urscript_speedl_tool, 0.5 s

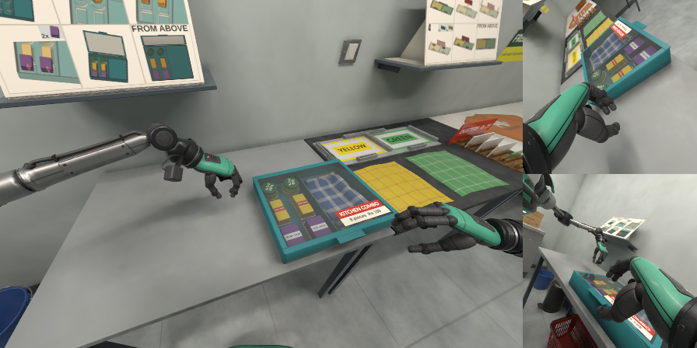R 323 356 198, -74 67 9, -61 -71 35, 59, tips 14 10 125, 23 84 125, 6 84 125, -10 41 66, -21 39 59. L -104 373 344, 0 100 0, -95 0 -33, 23, tips 15 -28 124, 24 -66 125, 6 -66 125, -10 -40 66, -21 -39 59. Base. Head 0 33. Camera 488, 0 66 75, 100 0 0

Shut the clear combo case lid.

halt
